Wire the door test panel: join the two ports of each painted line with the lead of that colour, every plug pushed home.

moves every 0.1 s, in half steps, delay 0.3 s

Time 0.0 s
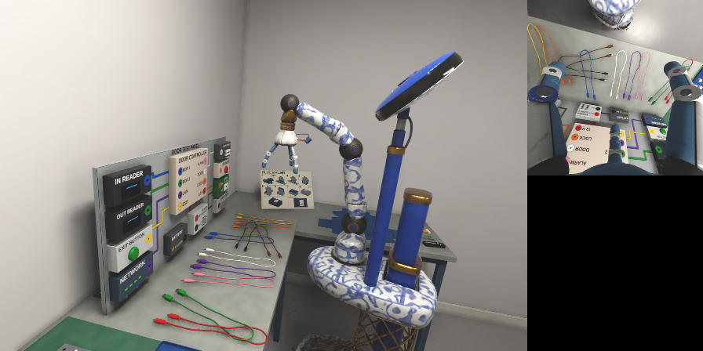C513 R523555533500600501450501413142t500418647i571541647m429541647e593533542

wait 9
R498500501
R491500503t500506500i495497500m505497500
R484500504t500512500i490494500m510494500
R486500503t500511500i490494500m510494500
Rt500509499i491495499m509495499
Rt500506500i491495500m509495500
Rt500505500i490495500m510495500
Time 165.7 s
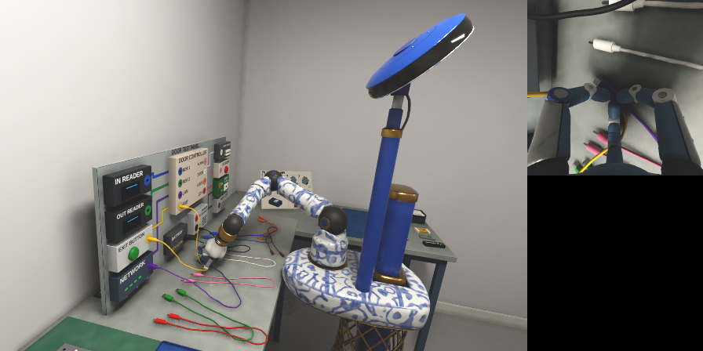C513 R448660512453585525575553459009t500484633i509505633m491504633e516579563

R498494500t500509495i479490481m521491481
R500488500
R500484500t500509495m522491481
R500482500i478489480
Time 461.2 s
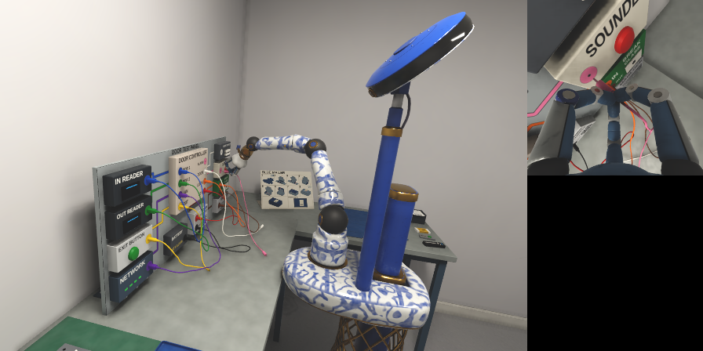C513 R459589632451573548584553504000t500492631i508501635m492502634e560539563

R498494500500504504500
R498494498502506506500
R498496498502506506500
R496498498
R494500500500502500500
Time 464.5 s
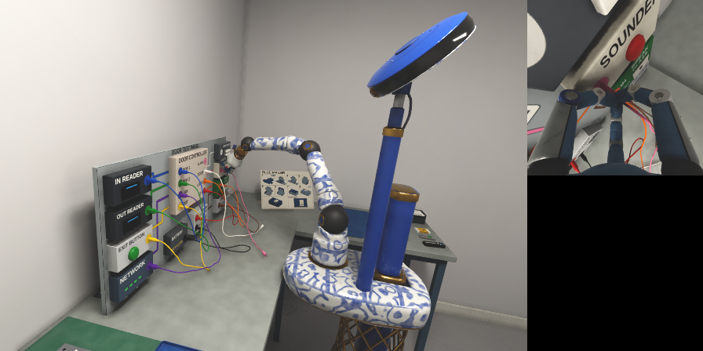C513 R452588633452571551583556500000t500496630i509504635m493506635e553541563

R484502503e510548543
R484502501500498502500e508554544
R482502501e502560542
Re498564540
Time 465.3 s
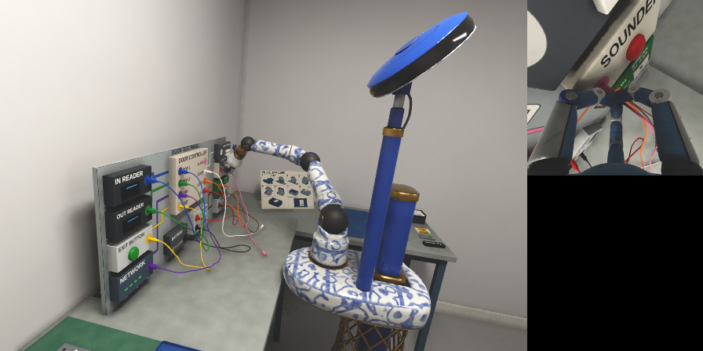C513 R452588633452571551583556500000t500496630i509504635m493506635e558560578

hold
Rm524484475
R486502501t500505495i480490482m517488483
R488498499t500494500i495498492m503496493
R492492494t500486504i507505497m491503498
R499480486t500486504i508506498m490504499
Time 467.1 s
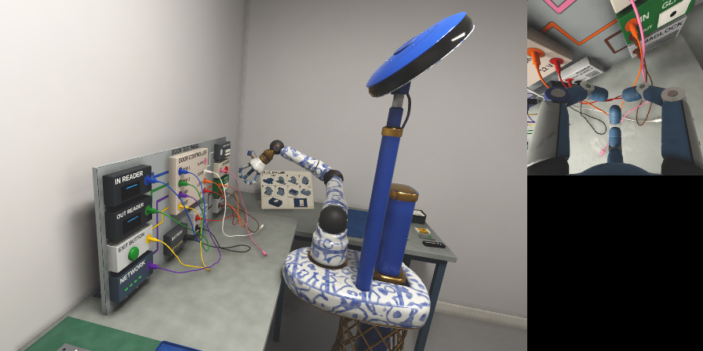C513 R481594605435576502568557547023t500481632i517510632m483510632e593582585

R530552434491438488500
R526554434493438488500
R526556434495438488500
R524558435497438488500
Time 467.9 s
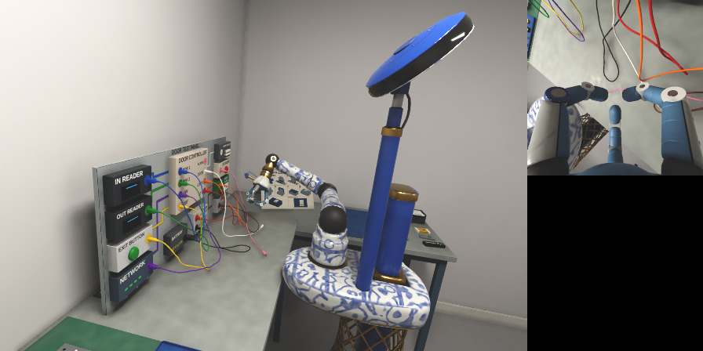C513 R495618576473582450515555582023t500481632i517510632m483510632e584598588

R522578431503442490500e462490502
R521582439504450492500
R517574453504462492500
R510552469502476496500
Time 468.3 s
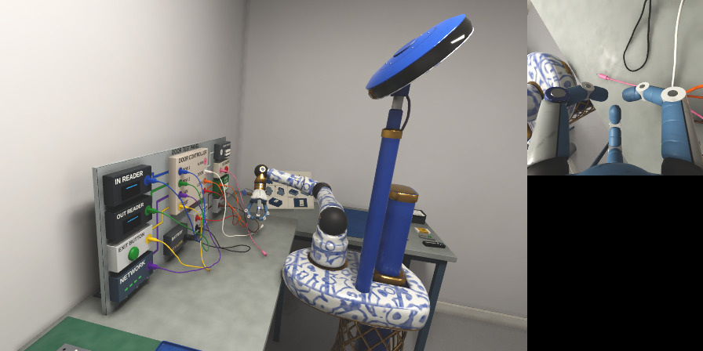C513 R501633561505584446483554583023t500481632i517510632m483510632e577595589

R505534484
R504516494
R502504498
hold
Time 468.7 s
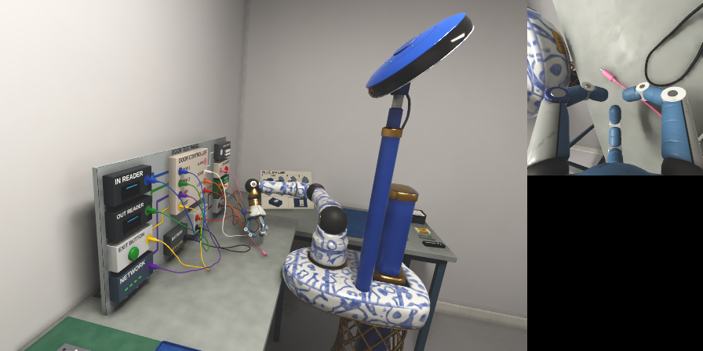C513 R505647552522584451465554577023t500481632i517510632m483510632e573599589

hold
hold
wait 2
R498500500
hold
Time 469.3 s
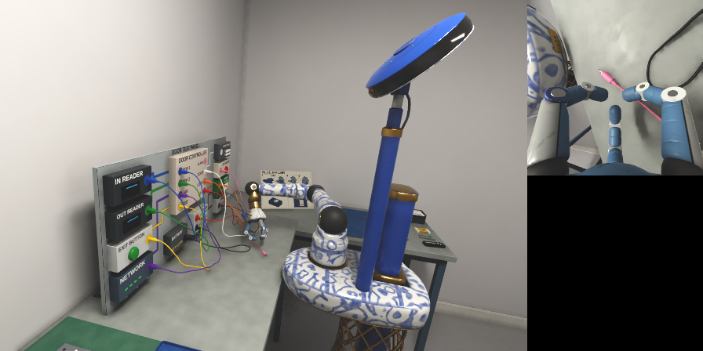C513 R505649552521585451465553577023t500481632i517510632m483510632e573599589

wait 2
R506508492502498500500
R511518481502494500500
R517528473500492500500
R518534469500492500500
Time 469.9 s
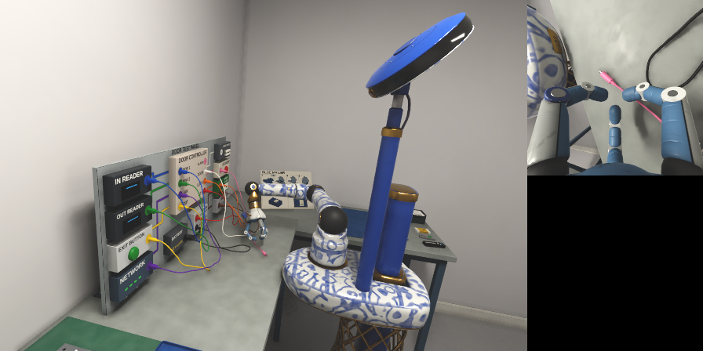C513 R505649551521585451465553577023t500481632i517510632m483510632e573599589

R515534477500494498500
R509528485500496498500
R504522494
R502514498
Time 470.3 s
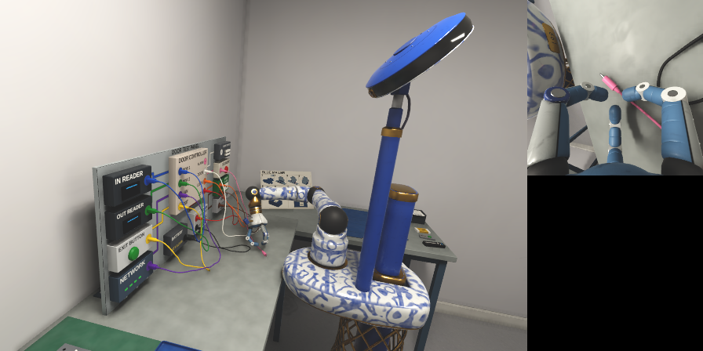C513 R509655546524585453461553576023t500481632i517510632m483510632e574602589

R500506500
R500502500
hold
hold
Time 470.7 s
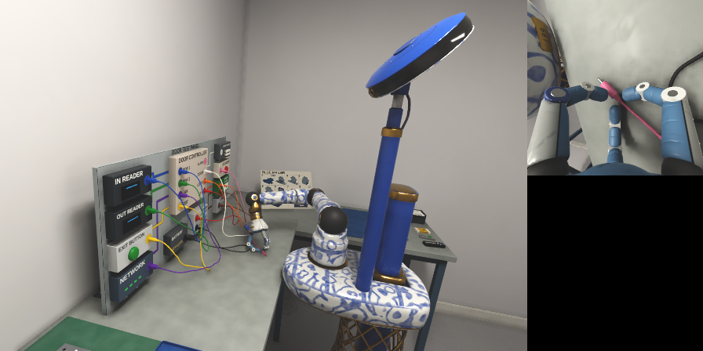C513 R510660545525585453461553575023t500481632i517510632m483510632e574604589

hold
R500500500500500502500
R500502500
hold
R500502500
R500504500
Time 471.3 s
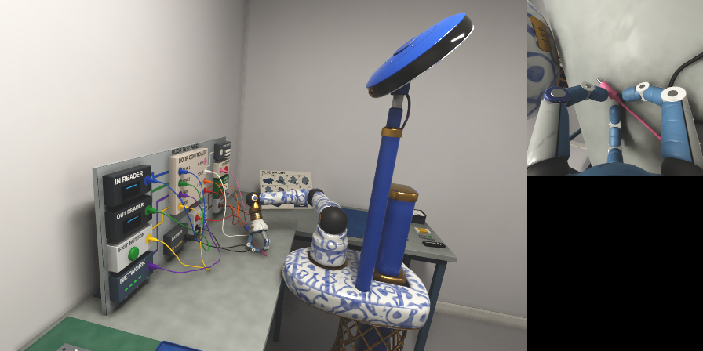C513 R510660545525585453460553575023t500481632i517510632m483510632e574604589

hold
hold
R500504500i500500501
R500508500t500502500i498499500m502499500
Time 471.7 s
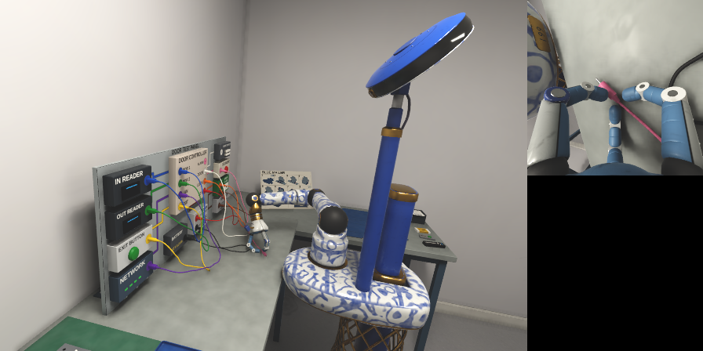C513 R510660545524585453460553575022t500481632i517509632m483509632e574604589

Rt500505500i496498500m504498500
R502506498500500498500i496499501m504499501
Rt500504501i496499501m504500501
Rt500498500i496499500m505499500
Ri495499500m505498500
Ri495498500m505498500
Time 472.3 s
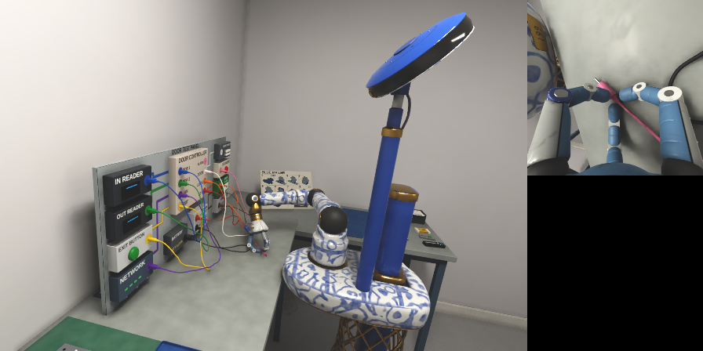C513 R510661545525585454460552575015t500484632i514507633m487507633e574604589

Rt500499501i495499500m505498500
Ri495499500m505498500
Ri499501500m501501500
Rt500504498i495499496m505498496
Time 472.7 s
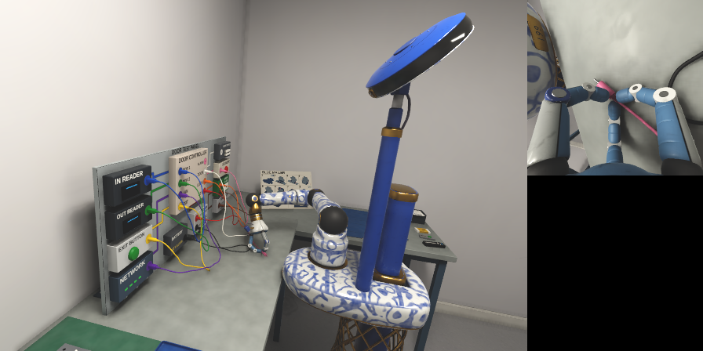C513 R510661545525585454460552575010t500482632i509504632m491504633e574604589

R500498498t500505498i494498496m506498496
R500492498
R500486498
R500482500t500502500i493498496m507498496
R500476500t500503499m508497495
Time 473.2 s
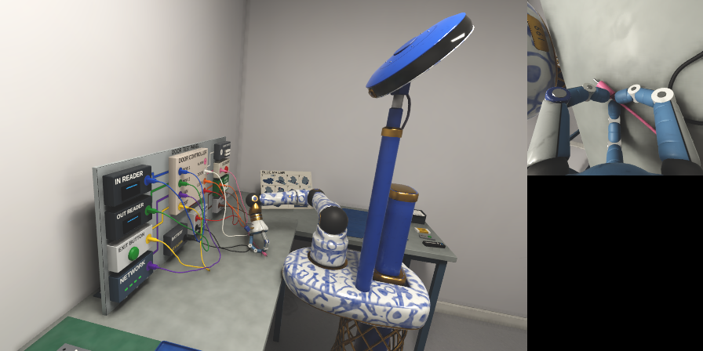C513 R510660545525585453461553575007t500485631i509503632m492504633e574604589

R500470500i492497495
R500472500t500503499i491497494m509497494
R500478500i490497493m510497493
R500486500t500503499i489497493m511496493
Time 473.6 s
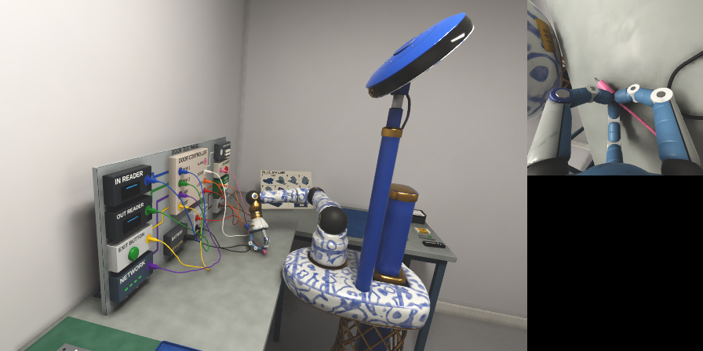C513 R510656545525585453460553575004t500488630i509502632m492502633e574601589

Ri488496492m512496492
Rt500503499i487496492
Rt500504499i486496491m513495491
R500498500t500504498i486495490m514495490
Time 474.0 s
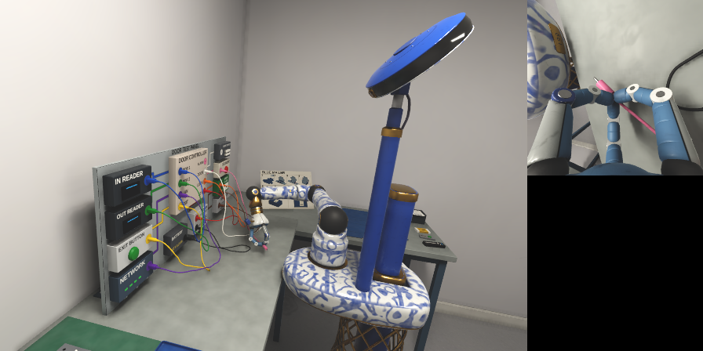C513 R510652545525585454461553575002t500490629i509502632m492502633e574599589

R496484506t500505498i485495489m515494489
R491464515500504500500t500506497i484494488m516494488
R481434525500520500500i483494487m517493487e508472500
R474410533500538500500t500507496i482493486m518493486
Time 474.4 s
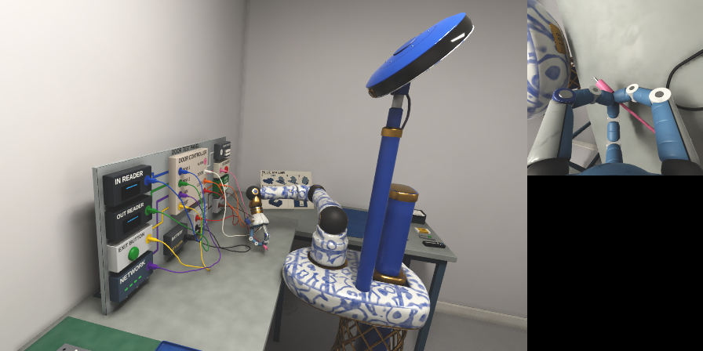C513 R510652545525585453461553575001t500490630i508501633m492501633e574598589

R466402538498552500500
R462404536498560500500t500508495i481492484m519492484
R462408532500564498500t500509494i480492483m520492483
R464414530500566498500
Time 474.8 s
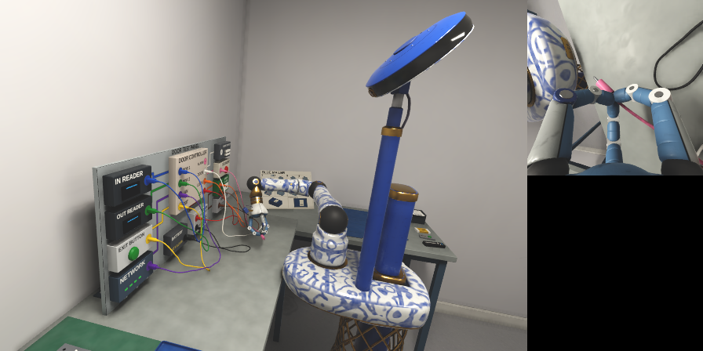C513 R505636551515585450476553581001t500491630i508501634m492501634e576590588

R462418530498566500500i479491482m521491482
R461422528498564502500t500510493i478491481m522491481
R461424526500564500500i478491480m523490480
R461426524500564500500t500511492i477490479m523490479
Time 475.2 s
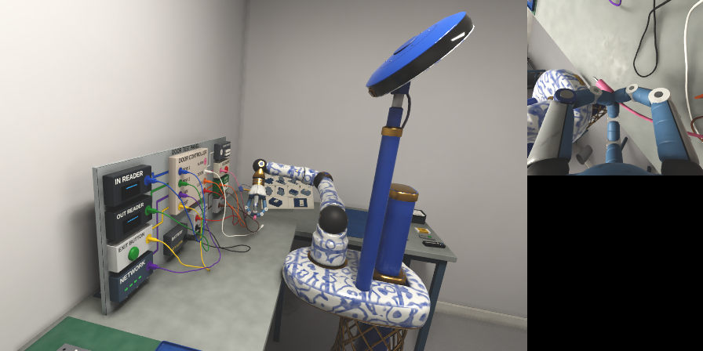C513 R496617557491585448516553583001t500491630i508501634m492501634e582577586

R459428524500564500500t500512492i476490478m524490478
R459428524500562502500t500512491i476490477m524489477
R455428522500562502500t500513491i475489476m525489476
R453428523500564500500
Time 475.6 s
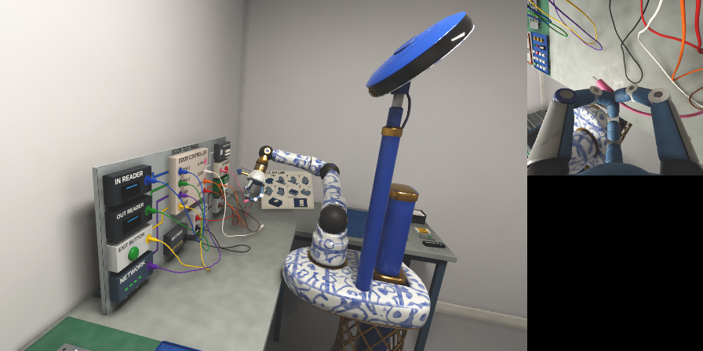C513 R487600563468585458553553566001t500491630i508501634m492501634e586564581

R447428523500564500500
R443428525500564500500
R433430528500564500500
R423434528502562500500
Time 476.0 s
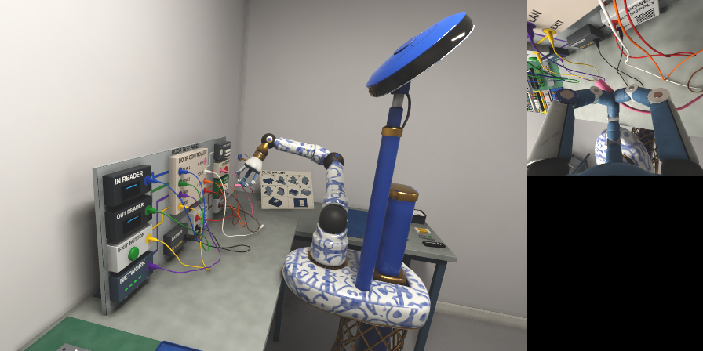C513 R476585569452585477577553535000t500491631i508501634m492501634e584548572

R417448527502556502500
R421462522502546502500
R441480517502528500500
R460494510
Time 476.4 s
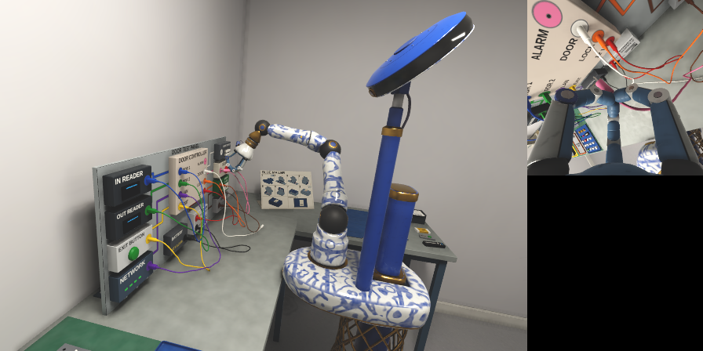C513 R461570575447585501585553496000t500492631i508501634m492501634e570535560

R480500505
hold
R500500502502502502500
hold
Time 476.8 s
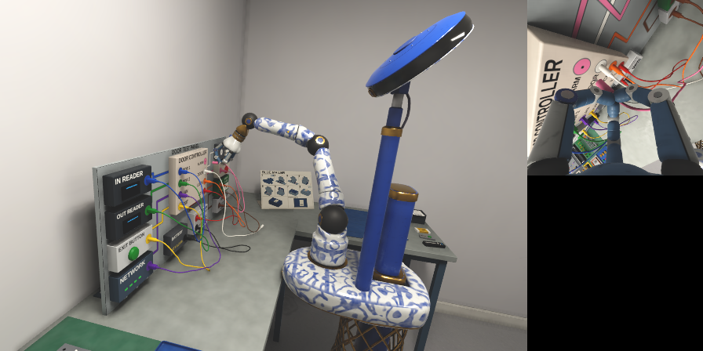C513 R449566578448585510583553482000t500492631i508501634m492501634e559534558

hold
hold
hold
hold
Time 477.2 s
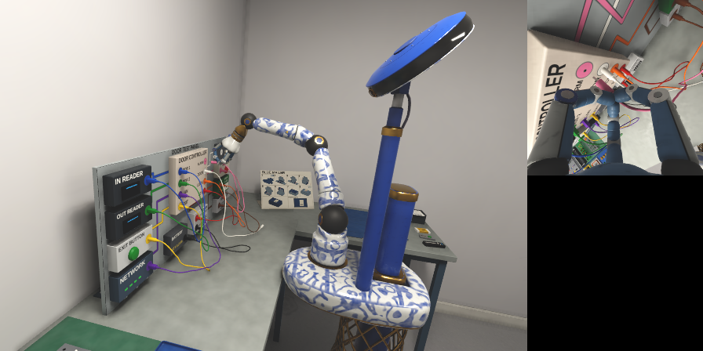C513 R449566579447584511582554482000t500492631i508501634m492501634e560534557

hold
hold
hold
R496498500
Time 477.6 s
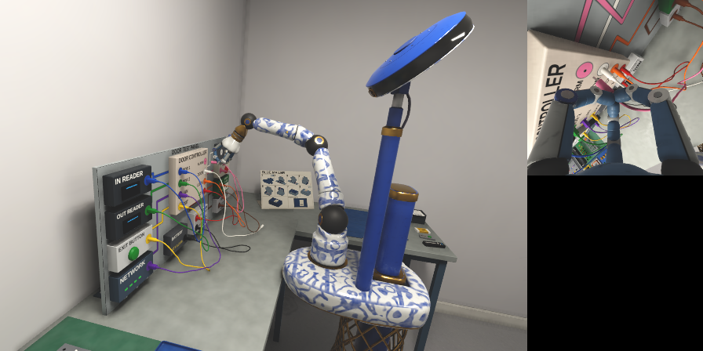C513 R449566579447584511582554482000t500492631i508501634m492501634e560534557

R492496502500498502500
R488496505
R486496505502500502500
R488500503
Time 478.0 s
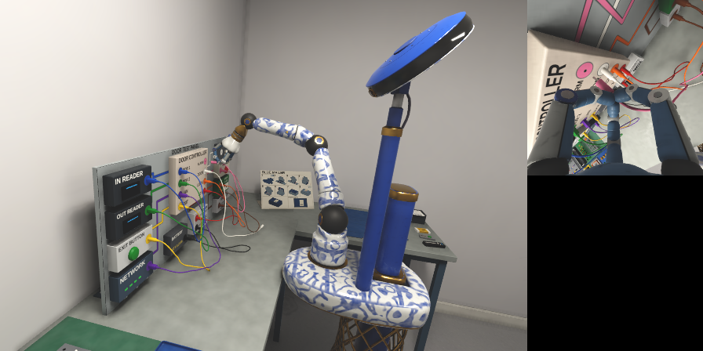C513 R448566579447584511582554482000t500492631i508501634m492501634e559534558

R490502501
R492502500
R492504498
R492506496
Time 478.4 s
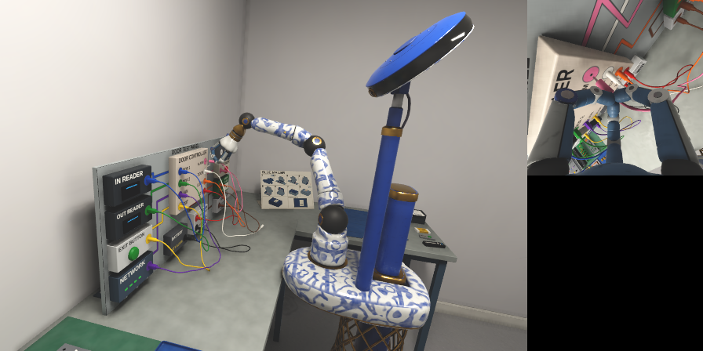C513 R446566579446583512581555483000t500492631i508501634m492501634e557535558

R494506496
R494502500
R492498502
hold
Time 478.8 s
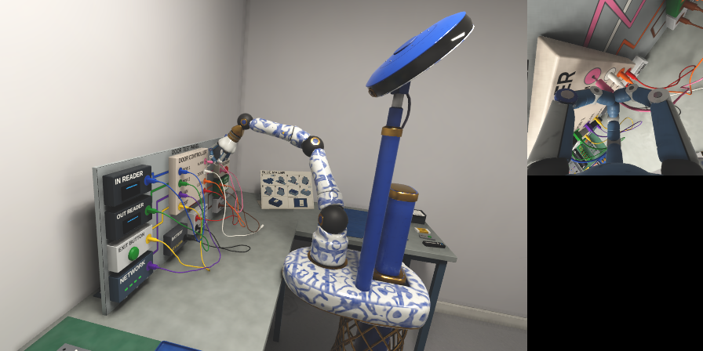C513 R444567579446583512581556483000t500492631i508501634m492501634e555535558

hold
hold
hold
hold
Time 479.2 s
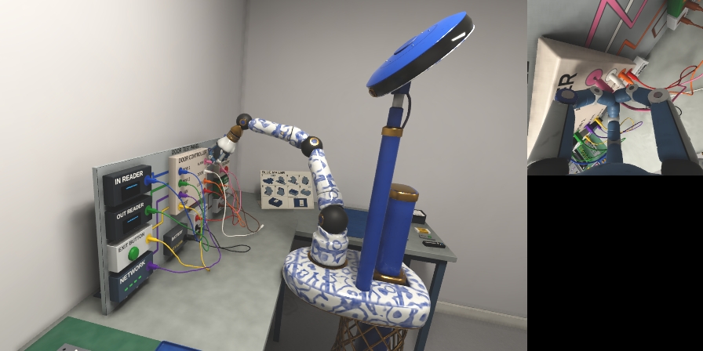C513 R443567579446583512581555483000t500492631i508502635m492502634e554536558

R496498502
R490496503
R482496505
R480498505
